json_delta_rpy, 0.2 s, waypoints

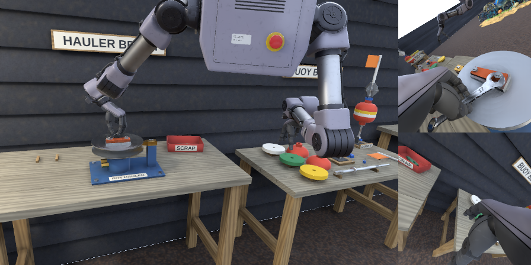R 330 -290 183, 0 0 -100, 100 0 0, 96, tips 15 -12 123, 26 105 124, 5 106 125, -16 106 122, -40 102 103. L 393 495 160, -9 -3 -100, 10 99 -3, 13, tips 15 -33 124, 22 -61 126, 5 -61 125, -12 -42 58, -28 -39 52. Base. Camera -828 152 580, 95 -4 -31, -1 -100 8

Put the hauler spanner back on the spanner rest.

{"right": {"position": {"x": -0.3, "y": 0.1, "z": -0.1}, "thumb": {"thumb_x": -0.1, "thumb_y": 0.1, "thumb_z": 0.0}}, "left": {"position": {"x": 6.8, "y": 2.3, "z": 3.9}, "rotation": {"roll": 1.3, "pitch": -2.6, "yaw": 0.0}, "grip": 0.00, "thumb": {"thumb_x": 2.1, "thumb_y": -15.0, "thumb_z": -5.0}, "index": {"index_x": -1.0, "index_y": 8.7, "index_z": -2.3}, "middle": {"middle_x": 0.0, "middle_y": 7.8, "middle_z": -3.2}, "ring": {"ring_x": 0.1, "ring_y": -0.5, "ring_z": -1.2}, "little": {"little_x": 0.2, "little_y": -0.2, "little_z": -0.4}}, "base": {"forward": 0.1, "left": -0.1, "turn_left": 0.0}}
